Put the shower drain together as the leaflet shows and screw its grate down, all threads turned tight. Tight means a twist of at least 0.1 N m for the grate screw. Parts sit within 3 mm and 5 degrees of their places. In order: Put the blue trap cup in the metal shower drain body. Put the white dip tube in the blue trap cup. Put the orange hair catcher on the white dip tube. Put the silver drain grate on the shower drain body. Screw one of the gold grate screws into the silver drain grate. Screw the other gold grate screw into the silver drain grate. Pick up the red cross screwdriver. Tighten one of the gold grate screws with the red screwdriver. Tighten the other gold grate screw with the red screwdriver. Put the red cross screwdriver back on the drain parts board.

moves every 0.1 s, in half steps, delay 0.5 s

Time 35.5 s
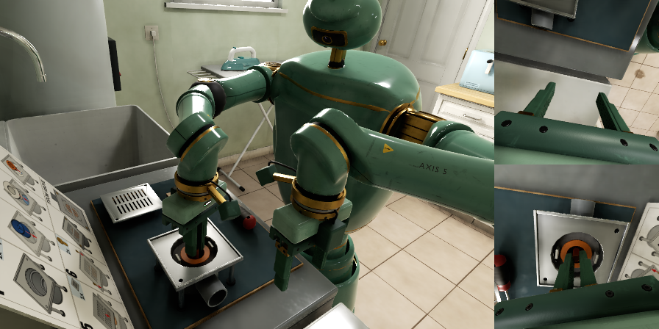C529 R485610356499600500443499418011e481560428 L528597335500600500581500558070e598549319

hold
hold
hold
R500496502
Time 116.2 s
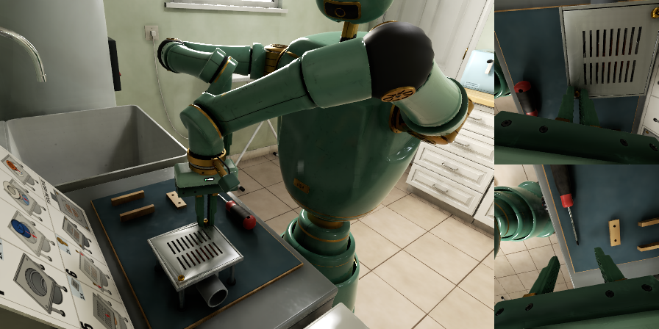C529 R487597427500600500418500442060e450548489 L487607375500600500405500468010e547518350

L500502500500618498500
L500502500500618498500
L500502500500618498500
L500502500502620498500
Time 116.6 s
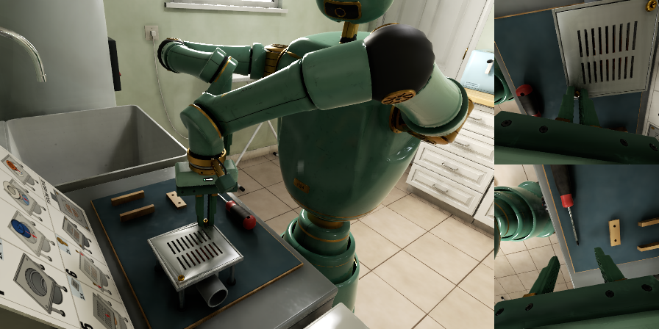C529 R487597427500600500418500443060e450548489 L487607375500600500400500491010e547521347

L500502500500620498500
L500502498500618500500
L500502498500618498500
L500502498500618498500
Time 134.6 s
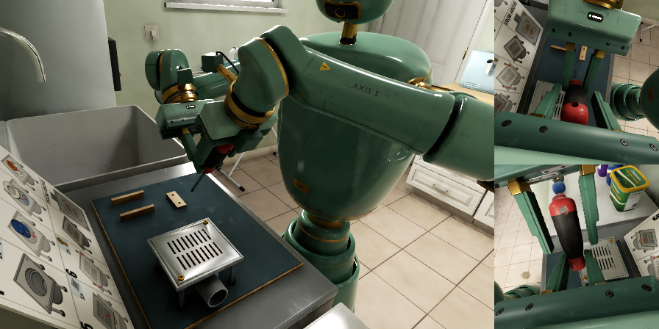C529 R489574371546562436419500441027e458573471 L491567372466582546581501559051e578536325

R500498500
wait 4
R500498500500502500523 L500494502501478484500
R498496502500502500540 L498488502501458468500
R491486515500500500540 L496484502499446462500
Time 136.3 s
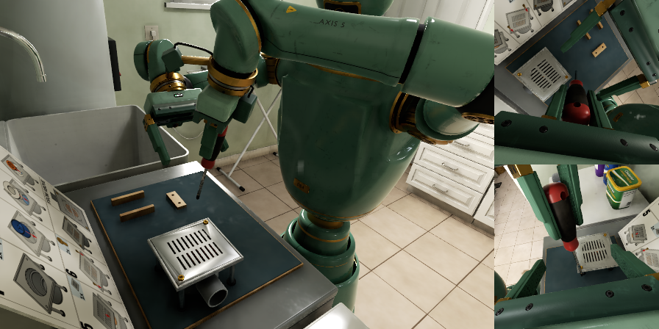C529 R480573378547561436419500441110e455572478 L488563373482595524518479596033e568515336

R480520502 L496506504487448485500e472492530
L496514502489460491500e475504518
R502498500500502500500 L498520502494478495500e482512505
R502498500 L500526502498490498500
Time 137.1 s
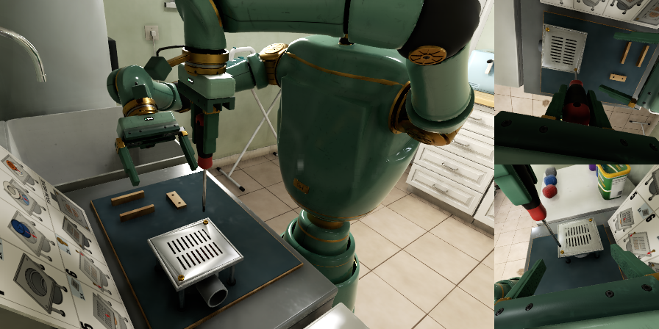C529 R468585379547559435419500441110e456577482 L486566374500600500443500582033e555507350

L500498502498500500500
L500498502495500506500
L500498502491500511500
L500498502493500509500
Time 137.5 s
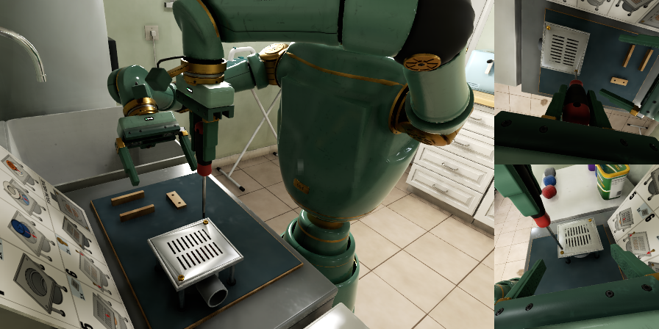C529 R468585379547559434419500441110e456577482 L486568374500600500442500581033e555508350

L500498502498500504500
hold
hold
L504504502504472496500
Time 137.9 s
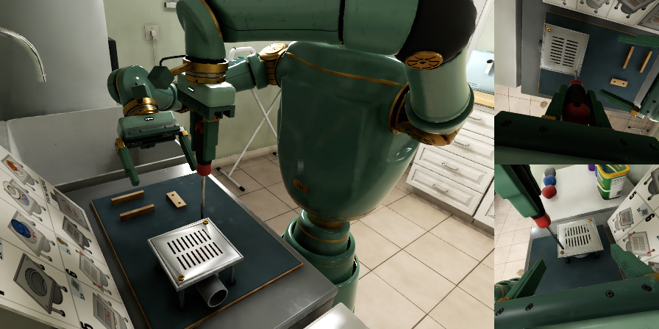C529 R468585379547559434419500441110e456577482 L486568374496600496442501581033e556507350

L508508503507446493500e493496509
L508510503507446493500e494504500
L506510503506462496500e496506498
L504512502502482498500e496506498
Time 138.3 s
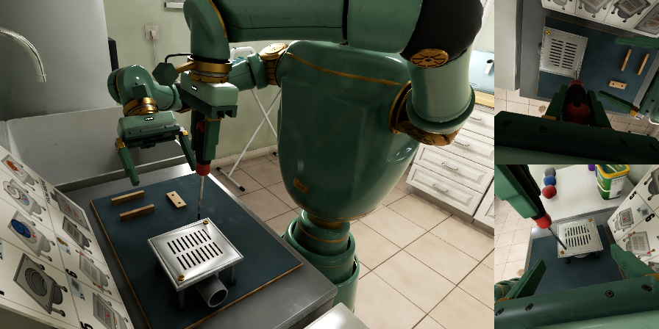C529 R468585379547559434419500441110e456577482 L485568375494600496442500581033e556507349

L502512502500502500500
L500506502500542500500
L500506502500580498500
L498506502502594498500
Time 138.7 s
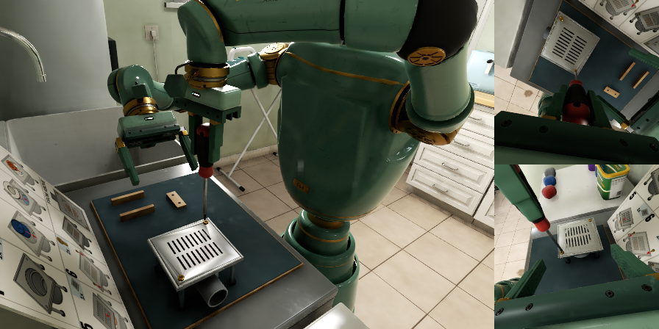C529 R468585379547559434419500441110e456577482 L487570375500600500417500556033e555507350

L500504502502588498500
L500504502502556500500
hold
hold
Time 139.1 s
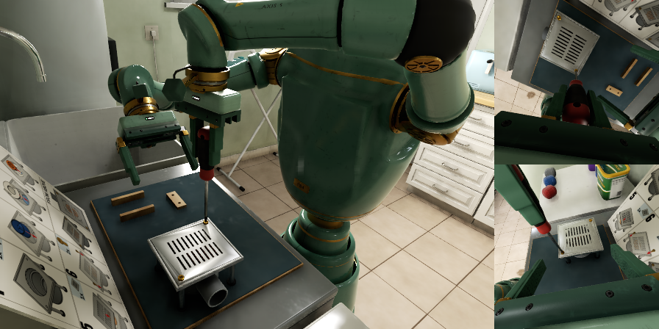C529 R468585379547559434419500441110e456577482 L487571376500600499436501577033e554510348

hold
L500504502500546500500
L500504502500592500500
L500504502502612500500
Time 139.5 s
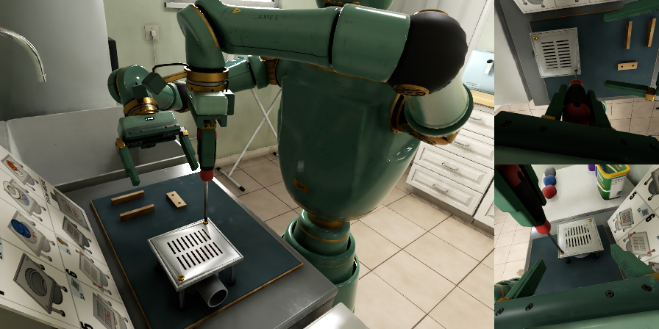C529 R468584379547559434419500441110e456577482 L487571376500600500473500596033e553515346

L502504502502614500500
L502506502500614500500
L502506502500614500500
L502506502500614498500
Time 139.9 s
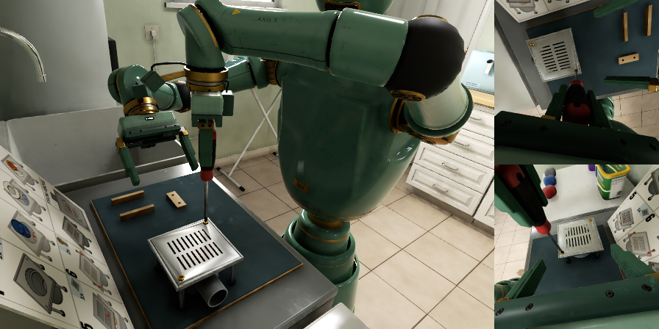C529 R468585379547559434419500441110e456577482 L487571376501600499505501600033e552519344

L502506502500614498500
L502506500502614500500
L502506500502614500500e490556495
L502506500502614500500e492544497
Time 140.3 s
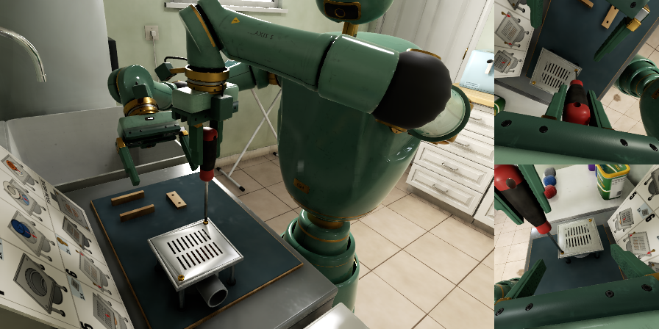C529 R468584379547559434419500441110e456577482 L487571377501600499578500562033e550527342

L502506500502616500500e500522496
L502506500502616500500e502514496
L502506500502616500500e502512496
L502506498502616498500e504504496
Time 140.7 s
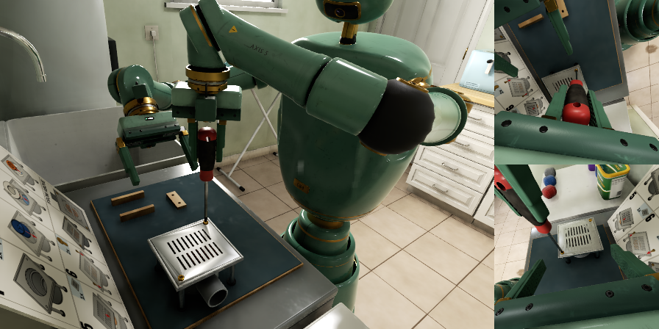C529 R468585379547559434419500441110e456577482 L488571377501600499599499483033e548536341

L500506498502614498500e506502496
L500506498502614498500e502508498
L500506498500616498500e502508498
L500506498500614498500e502504498
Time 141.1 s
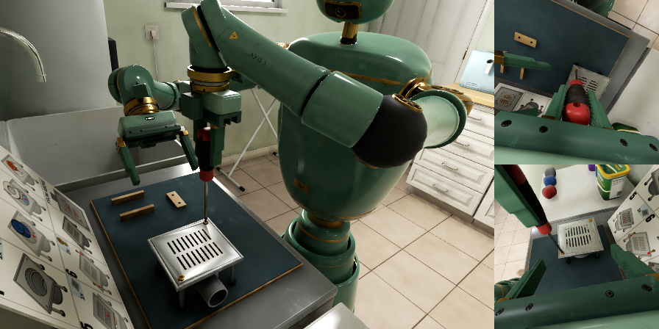C529 R468585379547559434419500441110e456577482 L488571376500600499552499414033e547539341

L500506498502604498500e500508498
L500506498502566498500
L500506500500526500500
L502506500500508500500
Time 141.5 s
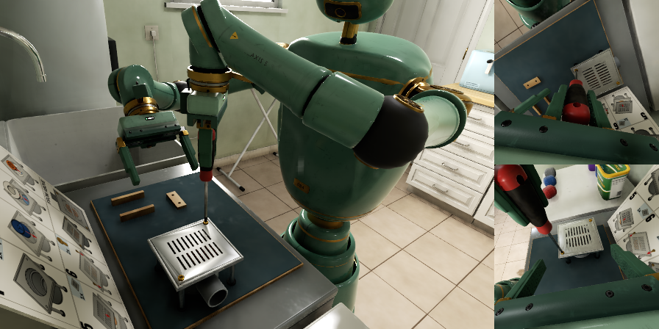C529 R468584379547559434419500441110e456576482 L488571376500600499470499405033e548538341

hold
L500506500500502500500
L500506500500490500500
L502504500500480500500
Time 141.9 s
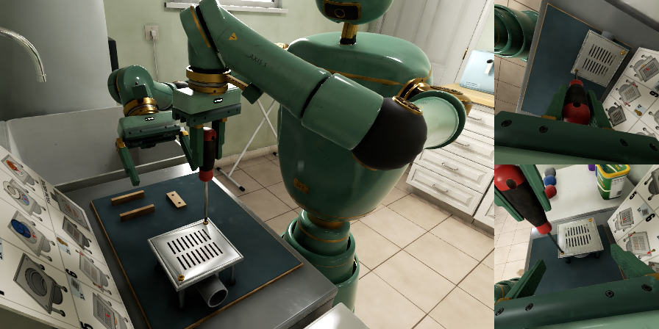C529 R468585379547559434419500441110e456577482 L488571375500600500430500429033e548539341

L502492500500482500500
L500480500500482500500
L500478494500456500500
L499488488500422502500
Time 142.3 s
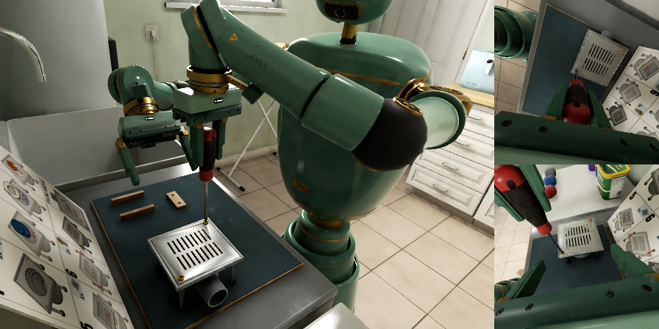C529 R468584379547559434419500441110e456577482 L488571375500600500432500427033e548539341

L499494482500400502500
L496496480500390502500
L495496482500388502500
L495498482498388502500
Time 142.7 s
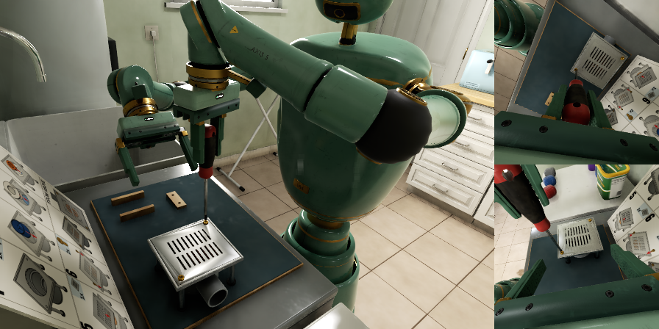C529 R468585379547559434419500441110e456577482 L488569375501600500449500414033e549534341

L494498480498386500500
L494498480500386502500
L495498482500388502500e511460513
L494498480500386502500e507458517
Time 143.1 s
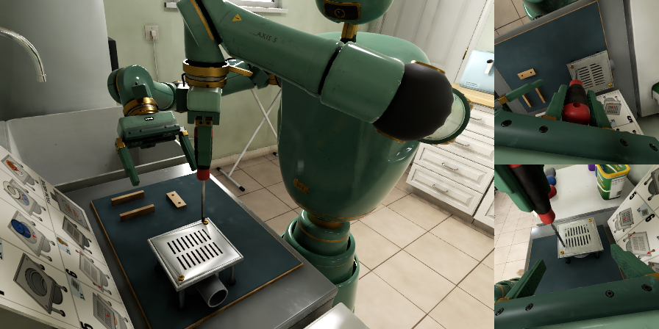C529 R468585379547559434419500441110e456577482 L486568371500600500526500403033e552526341

L492496479500388502500
L492496481500388500500
L492498479500386500500e499482514
L492498477498386502500e498496504
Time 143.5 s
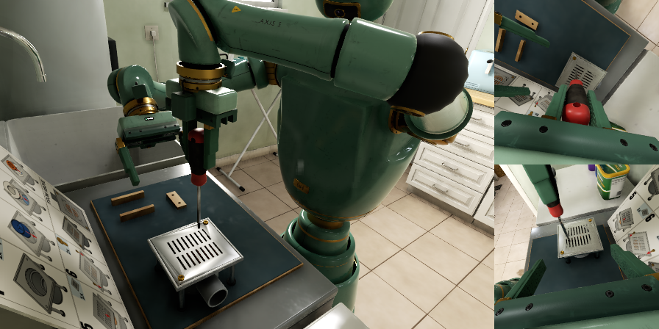C529 R468585379547559434419500441110e456577482 L485568366500600500590500457033e554518343

L494498478498388502500e496510496
L496500476500388500500e498510496
L494500476500386500500e496512496
L494498476500386502500e494510497
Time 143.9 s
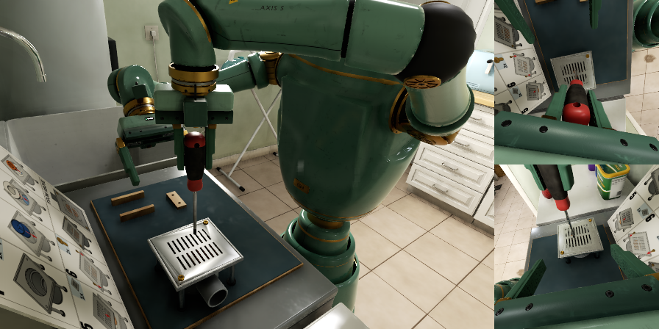C529 R468585379547559434419500441110e456577482 L483568362500600500592500540033e554512347

L496498476498386502500e494510497
L496498476498386500500e496510498
L496498476500386502500e498506498
L498500476500386502500e496508496
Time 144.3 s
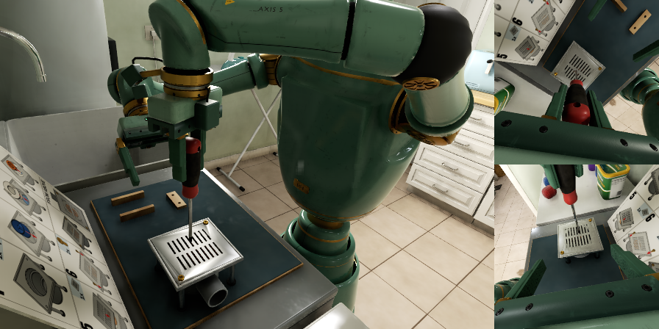C529 R468584379547559434419500441110e456577482 L481568356500600500530500595033e554514346

L498498476500388502500e498508496
L498498480498398502500e494506499
L499498488498436500500e498504500
L502498498500476500500
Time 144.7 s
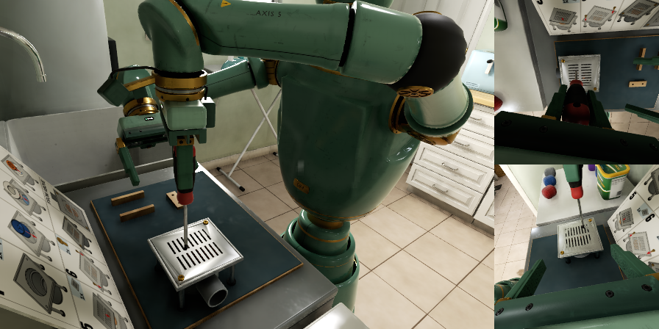C529 R468585379547559434419500441110e456577482 L480568351500600500447500585033e553516346

hold
hold
L503502488
L504504476
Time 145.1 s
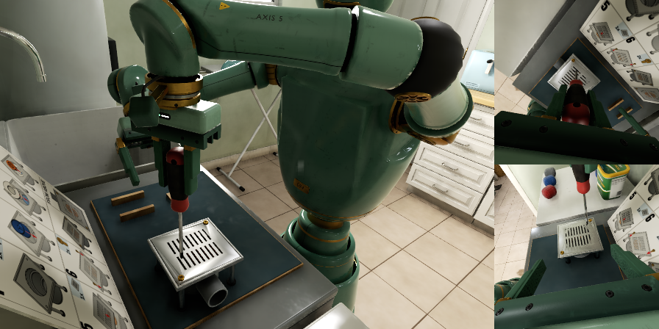C529 R468585379547559434419500441110e456577482 L479568347500600500405501532033e552517345

L508506471
L508504471
L506506479
L503508488
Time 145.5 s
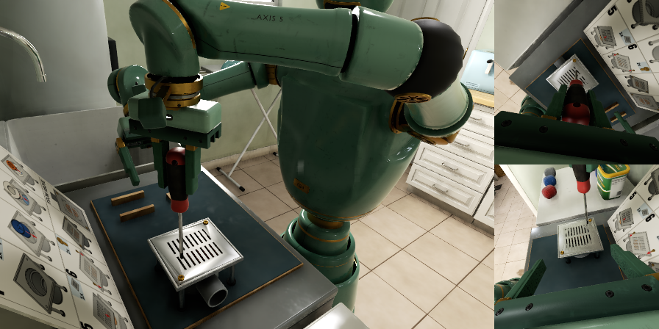C529 R468585379547559434419500441110e456577482 L480568346500600500405500530033e552517345

L502510496
L502508498500510500500
L502506500500546500500
L502506500500580498500
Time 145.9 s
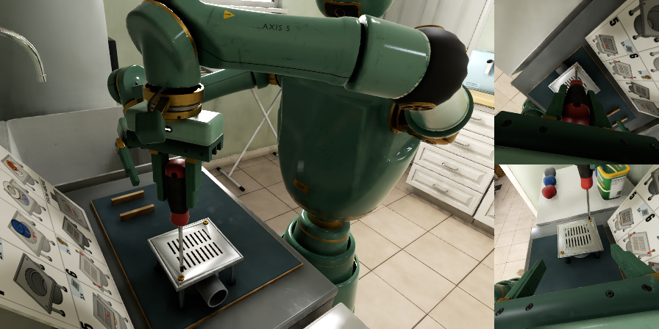C529 R468585379547559434419500441110e456577482 L481570340500600500405500530033e553519343

L500506498498592498500
L500506498498586498500
L500504498498554498500
hold
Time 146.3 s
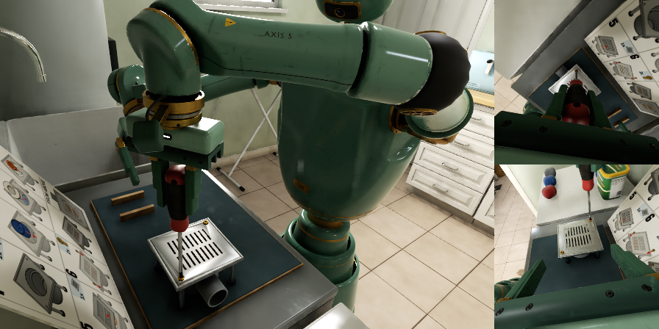C529 R468584379547559434419500441110e456577482 L481571339499600500410499543033e554521342

hold
hold
L502504500498546498500
L500504500498590498500
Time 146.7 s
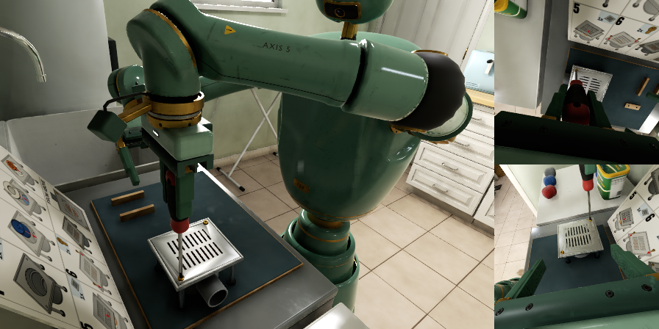C529 R468585379547559434419500441110e456577482 L480571340499600501447499585033e553525340

L500504500498606498500
L502504500498610498500
L502504500498612498500
L502504500498612498500
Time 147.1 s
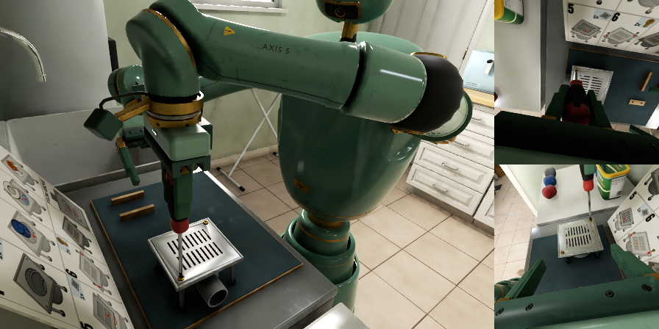C529 R468584379547559434419500441110e456577482 L480571340500600501460499592033e553527340

L502504500498612498500
L502504500498612498500
L502504500500610498500
L502504502500610500500
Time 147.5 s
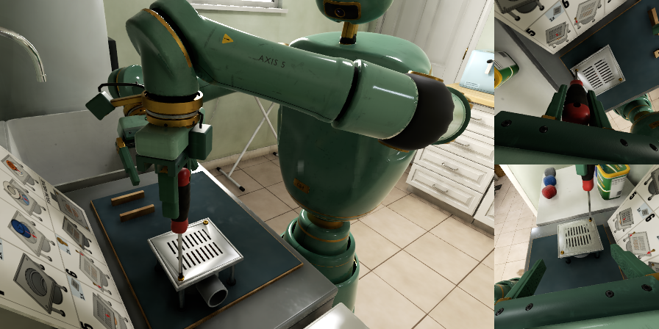C529 R468584379547559434419500441110e456577482 L480571340500600501539500592033e552532339

L502504502500612500500
L502504502500612498500e498512500
L502504500500612498500e504500498
L504506500500612498500e504502496
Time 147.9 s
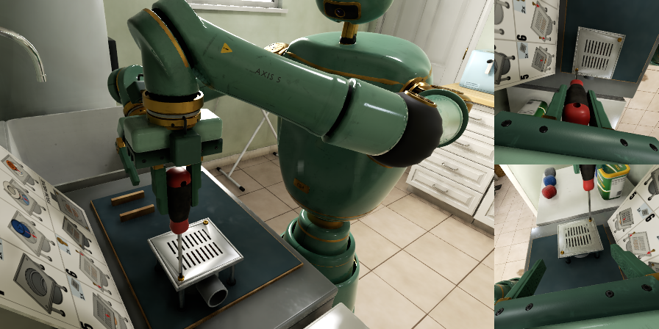C529 R468585379547559434419500441110e456577482 L480571340500600500594500534033e550538339

L504506500500612498500e500506498
L504506498500612496500e500502500
L504506498500610496500e500502500
L504506498500602496500e498502500
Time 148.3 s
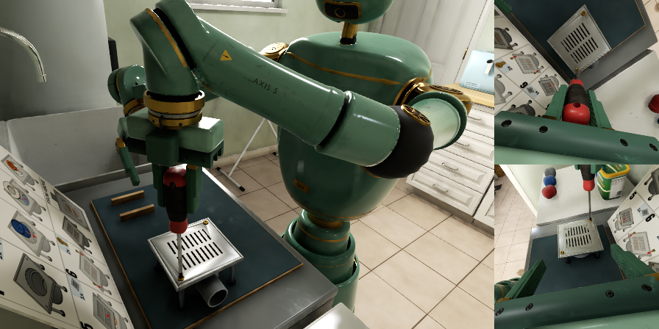C529 R468584379547559434419500441110e456577482 L481571340500600500588500453033e550541339

L502506498500566496500
L502506498500528498500
hold
hold
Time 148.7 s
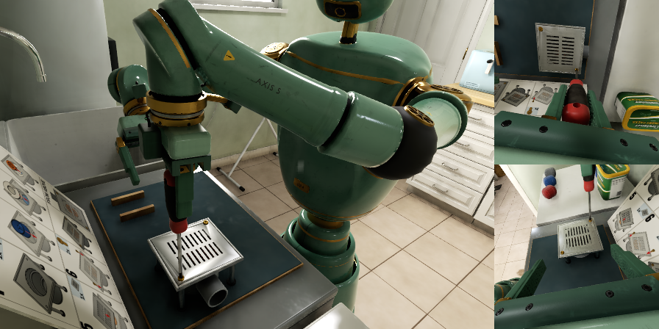C529 R468584379547559434419500441110e456576482 L481571340499600500527500404033e550541338

L502506500498492498500
L502502502498480498500
L502490502500482498500
L502476504502484500500
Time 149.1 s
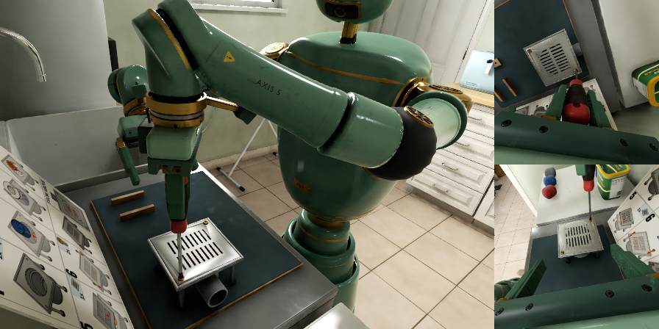C529 R468584379547559434419500441110e456576482 L481571340499600501500501400033e550541338

L508474521508458505500
L513482541517428511500
L518488549525412510500
L516490551533406507500
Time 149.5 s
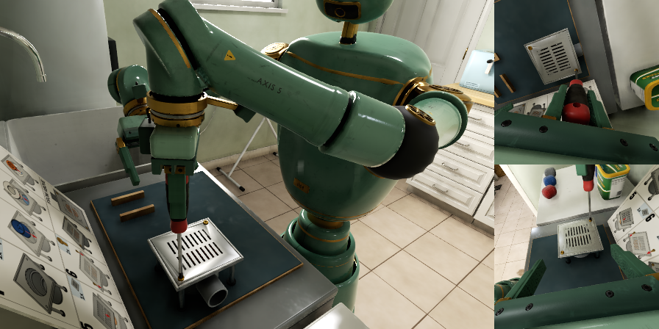C529 R468585379547559434419500441110e456577482 L481571340500600500509500400033e550540338

L516494553536406503500
R504496502500500500460 L516494553538406499500
R518482500500500500460 L516496553540406495500e546490478
R534464499502500502460 L515496555543408490500
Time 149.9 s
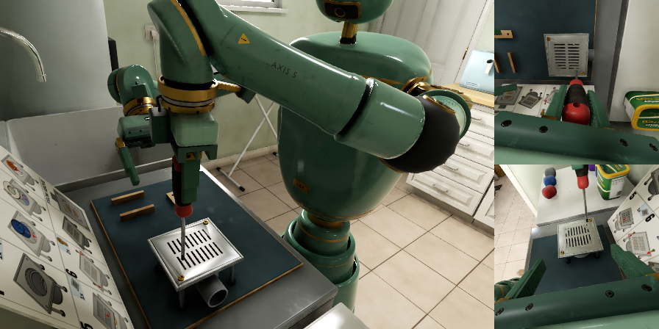C529 R468584379547559434419500441110e456576482 L484567347492599510553512416033e557536334

R546452500502498502476 L517498555547410486500
R550448500502500502500 L516500553549414484500
R552448498502500502500 L514502549549422482500
R552454496502500502500 L512502543543434482500
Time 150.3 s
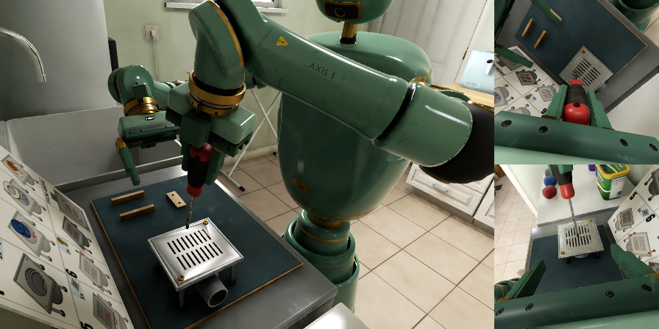C529 R469583379547559434419500441080e456576482 L487566358480594527593527476033e567535329

R545480484 L506502528527460490500
R538508473
R529522467 L500498500502498500500
R524524472
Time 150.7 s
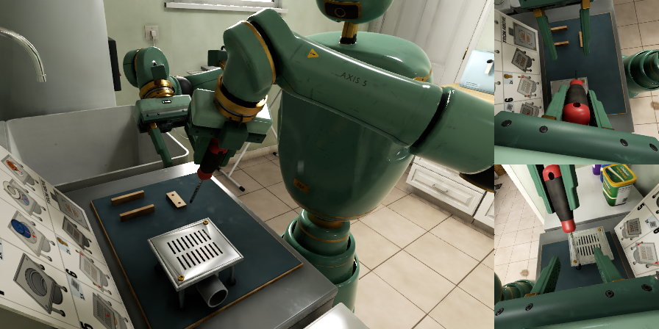C529 R480572379547561436419500441056e455571479 L490566369469585542589511543033e575536325

R515516485
R506506496500500500460 L502498502500500500500
R500498500500500500460
R500498502500500500461
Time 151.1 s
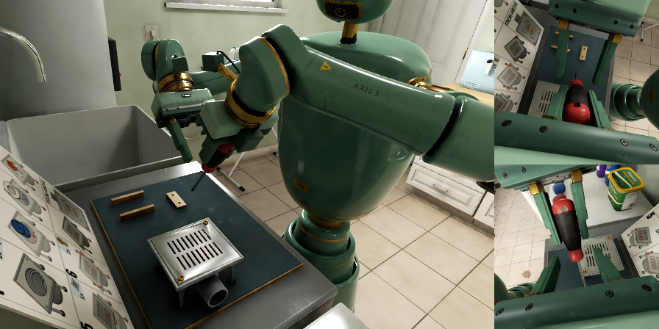C529 R488572373546562436419500441056e457571473 L490567372465582546581501559033e578536325

hold
hold
hold
hold
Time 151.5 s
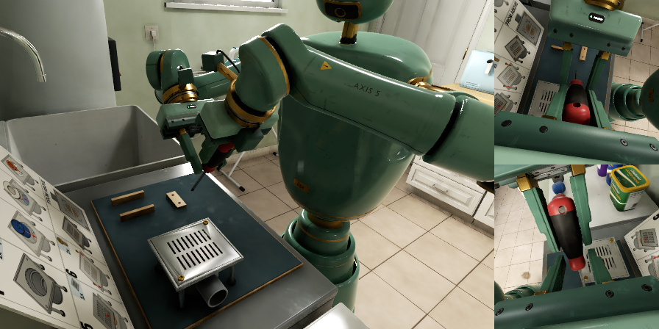C529 R490574371546562436419500441027e458572471 L491567372465582546581501559033e578536325

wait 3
R500498502
hold
hold
L502500500500500500519
hold
R500498502
hold
L504488496500500500540
L513470485500500500540
R507506511506500505500 L522452476500500500529
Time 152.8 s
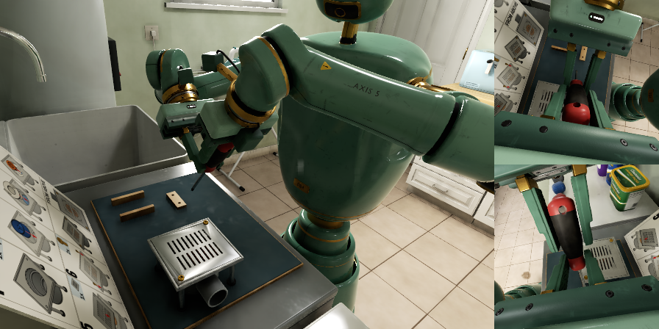C529 R490574371546562436419500441026e458572471 L491567372465582546581501559052e578536324

R516518529519500514500 L526442470
R522528544530500522500 L526440470e522470500
R525536554536500525500e492472501 L524446472e520472502
R525542560539502529500e491452493 L516464481
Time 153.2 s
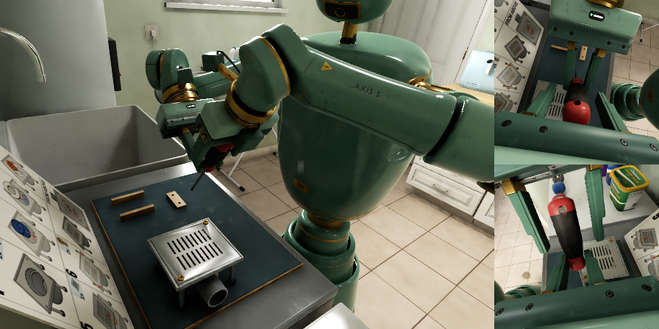C529 R489574371546562436419500441026e458572471 L491565371465582546581501559092e579535324

R525544564541502529500e491442493 L507484491
R520546569541502529500
R518548571540500527500
R516552573540500527500
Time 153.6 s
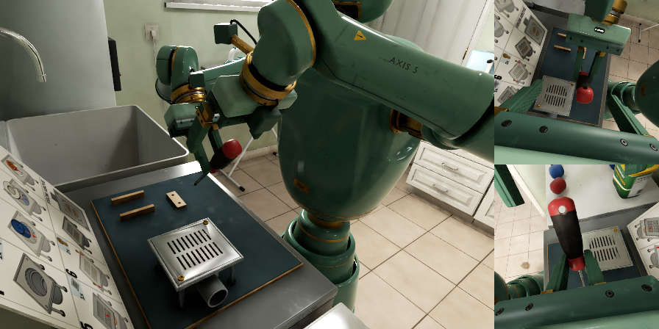C529 R493579378538576447419500441026e456566472 L496553365465582546581501559110e584530324

R512556575540502527500
R509564565534502523500
R508572544521500514500
R504576524511500507500
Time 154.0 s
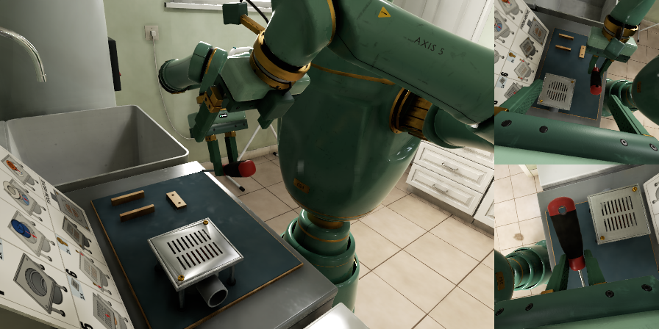C529 R498589392519594471418499442026e455556470 L498550363465582546581501559110e585529325

R503574510
R502568502
R502560500
R500548502500498500500
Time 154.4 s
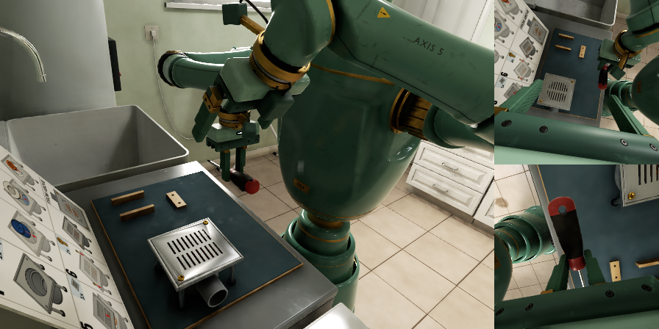C529 R500602406502600497418500443026e456554466 L498550363465582546581501559110e585529325

R500530502
R500516500
hold
hold
